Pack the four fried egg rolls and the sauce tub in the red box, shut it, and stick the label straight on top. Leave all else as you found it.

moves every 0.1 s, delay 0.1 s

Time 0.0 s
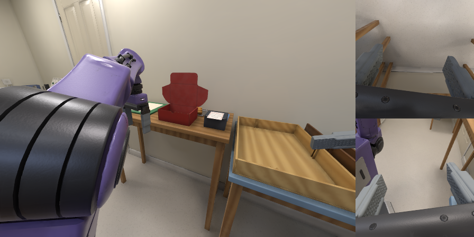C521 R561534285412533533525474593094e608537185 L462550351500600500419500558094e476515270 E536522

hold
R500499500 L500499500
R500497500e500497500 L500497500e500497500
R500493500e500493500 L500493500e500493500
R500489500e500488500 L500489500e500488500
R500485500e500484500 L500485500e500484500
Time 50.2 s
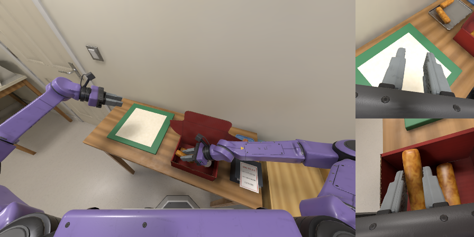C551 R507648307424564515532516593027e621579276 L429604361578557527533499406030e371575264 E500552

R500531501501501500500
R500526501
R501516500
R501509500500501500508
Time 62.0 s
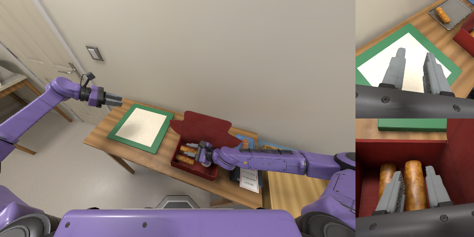C551 R511648317429556543533473590035e624583271 L429604361578557527533499406030e371575264 E500552

R453461501493495489500e458455556 Le500500501
R449466503492494488500
R447470507491494486500
R446473511491494485500
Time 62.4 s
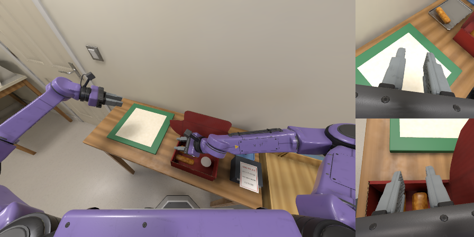C551 R495633318435568533524477594035e606565292 L429604361578557527533499406030e371576264 E500552

R447475516491493484500e429455532
R449477522491492484500e430469524
R454480530491490484500e434484519
R460483537491489484505e435493515
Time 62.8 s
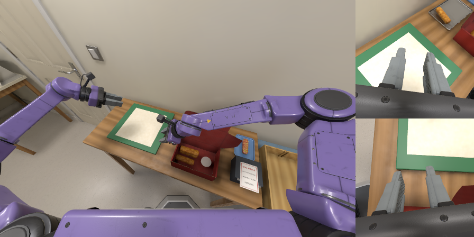C551 R479625323446581522514483598035e588553301 L429604361578557527533499406030e371575264 E500552

R472489544492487483500e441502511
R484494548494486483503
R500500549495485484500
R514506547497484485504
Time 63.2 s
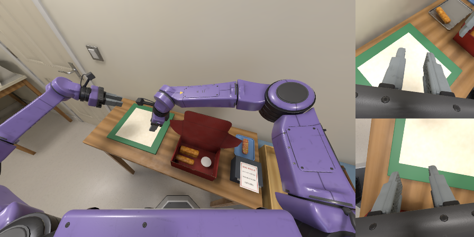C551 R468621338462592506497492600043e566552305 L429604361578557527533499406030e371575264 E500552

R531512542499483487500
R544516536500481489500
R555518528501480491500
R560520521501478493500
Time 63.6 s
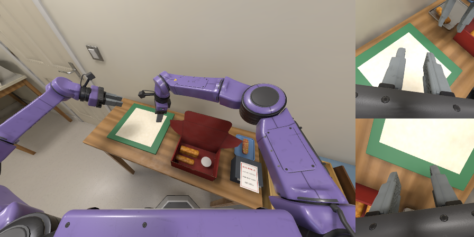C551 R478625354479598496473498596047e557557306 L429604361578557527533499406030e371575264 E500552

R563520514501478495500
R563519509501477497500
R563518504500477498500
R562518502500477499500
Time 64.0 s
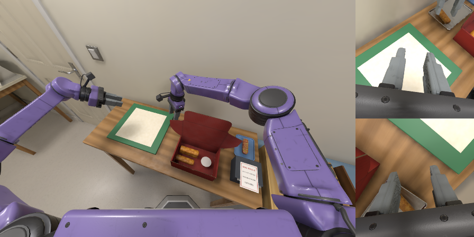C551 R497631358485599493451499587047e565558307 L429604361578557527533499406030e371575264 E500552

R562518500499478500500
R560519498499478501500
R554522497498480501500
R545523496498483500500
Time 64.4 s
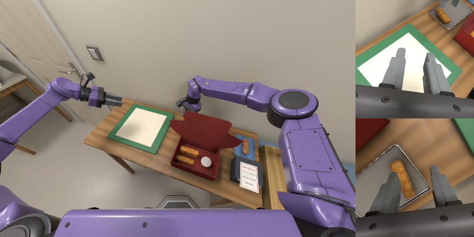C551 R518637359488599489429499571047e579559305 L429604361578557527533499406030e371575264 E500552

R529517498499489500500
hold
hold
hold
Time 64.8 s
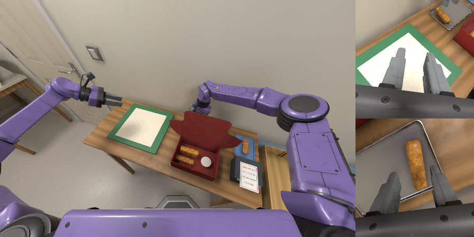C551 R530644358489598486419499559047e585562303 L429604361578557527533499406030e371575264 E500552

hold
R500514498500500499500
R499529497499499499497
R499539497
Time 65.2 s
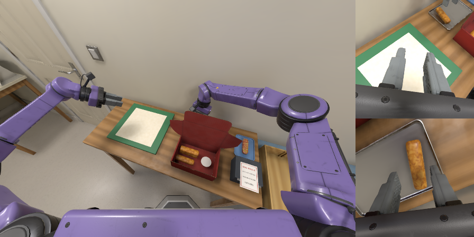C551 R530644358489599486419499559047e585562303 L429604361578557527533499406030e371575264 E500552

R498537498500499500497
R499531499
R500525499500499500497
R500515499
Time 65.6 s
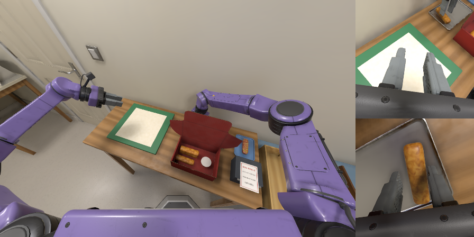C551 R530657357490598485418501558041e583569305 L429604361578557527533499406030e371575264 E500552

hold
R500502500
R500500500501500500497
hold
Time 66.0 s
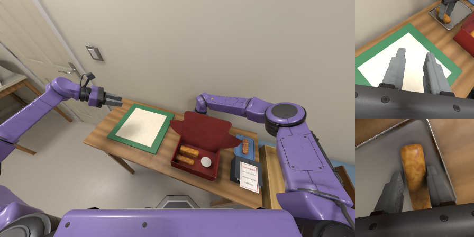C551 R530661356491598485418501557038e582571305 L429604361578557527533499406030e371575264 E500552

R500500500500500500497
hold
R500500500500500500497
hold
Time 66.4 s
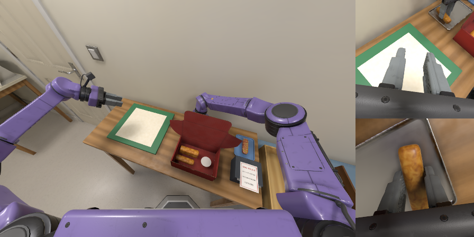C551 R530661357490598485418501557032e582571305 L429604361578557527533499406030e371576264 E500552

hold
R500500500500500500497
hold
hold
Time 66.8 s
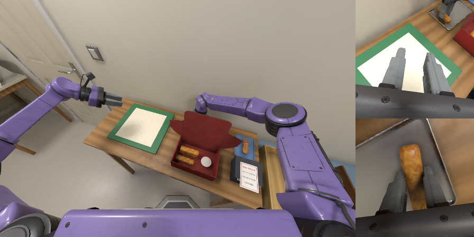C551 R530661357490599486418500557028e582571305 L429604361578557527533499406030e371575264 E500552

hold
R498487500500501501500
R495472501501502501500
R488456502501506501497e500473499
R481448502501509500496e496471499
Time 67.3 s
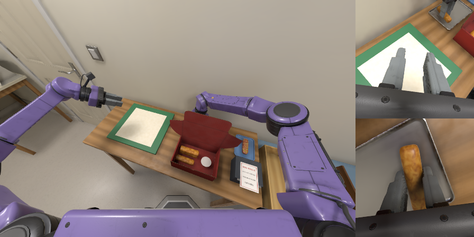C551 R529658357490598486418500558027e583569305 L429604361578557527533499406030e371575264 E500552

R473445502501513499509e490470499
R468444502501515499497
R464446501501517499500
R462447500501518499500
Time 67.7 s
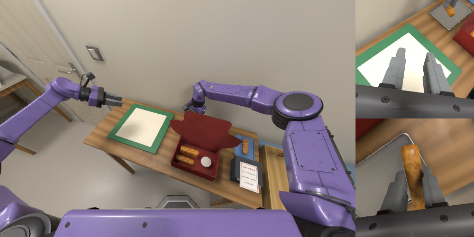C551 R519637358488599489429499570026e579557304 L429604361578557527533499406030e371575264 E500552

R460449497501519498500
R458450494501519498500
R457452490501519498500
R457454485501519498500
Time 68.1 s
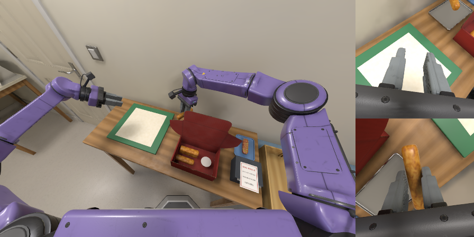C551 R507621357489599493444499583024e573551304 L429604361578557527533499406030e371575264 E500552

R458458477501519498500
R459463469501518497500
R464472459501518497500
R471482451501518497500
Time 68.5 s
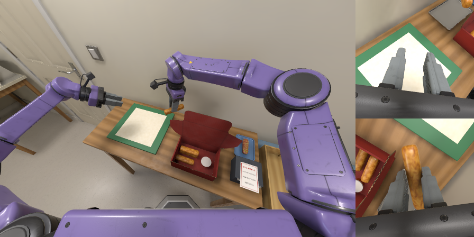C551 R493606350490599497464500593024e565542302 L429604361578557527533499406030e371575264 E500552

R483496444500518497500
R496509442500518498500
R510522444500518499500e523491494
R520531449500518501500
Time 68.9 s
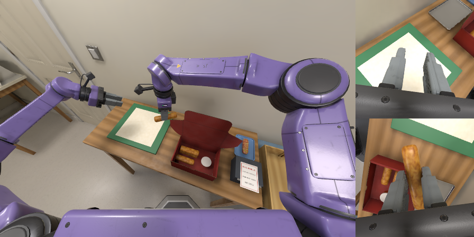C551 R485604330494600500488499599024e567536298 L429604361578557527533499406030e371575264 E500552

R528537457499517502500
R533541463499517503500
R536544469499517504500
R538545474500517505500
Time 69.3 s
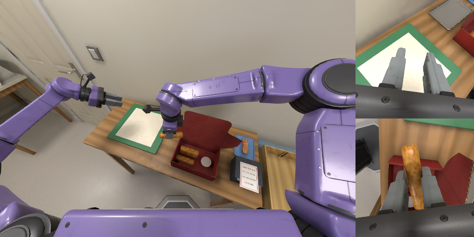C551 R493615317492600501506499600024e576537298 L429604361578557527533499406030e371576264 E500552

R538547478501516505500
R536549481501514505500
R529548485501512504500
R521545489500509503500
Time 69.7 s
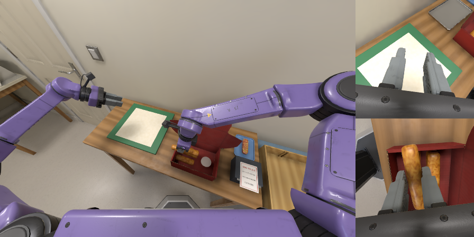C551 R505632308486599505526499597024e589542296 L429604361578557527533499406030e371576264 E500552

R512531494500505502500
hold
hold
hold
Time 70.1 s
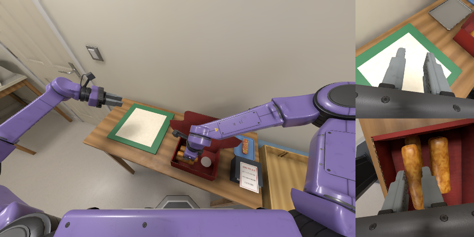C551 R511644305483598506533500594024e593548296 L429604361578557527533499406030e371575264 E500552

hold
R498512500
R497525500
R497531500
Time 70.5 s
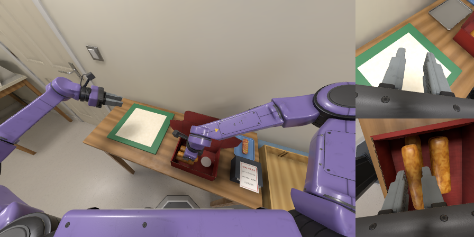C551 R511646305483598506533500594024e591550298 L429604361578557527533499406030e371576264 E500552

R498526500
R499515500
R500507500501500500511
hold
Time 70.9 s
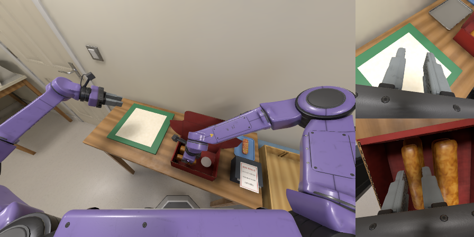C551 R510653305483598506533500594024e589553300 L429604361578557527533499406030e371576264 E500552

hold
hold
hold
hold
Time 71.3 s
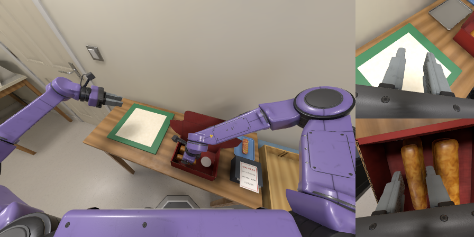C551 R510654305483598506533499594035e589553300 L429604361578557527533499406030e371576264 E500552

hold
hold
R500485499
R500470499499500500500
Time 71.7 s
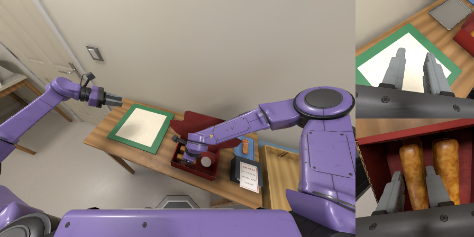C551 R510654305483598506533499594035e589553300 L429604361578557527533499406030e371576264 E500552

R502455498
R504451495499500500497
R509456490500500500496
R513466487500500499500
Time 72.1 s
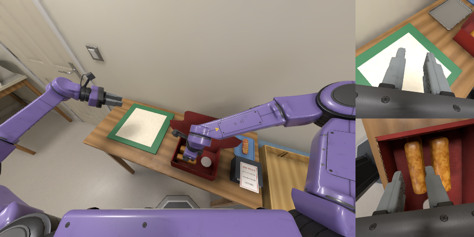C551 R511640305483598506533500594031e593547296 L429604361578557527533499406030e371576264 E500552

R511480489
hold
hold
hold
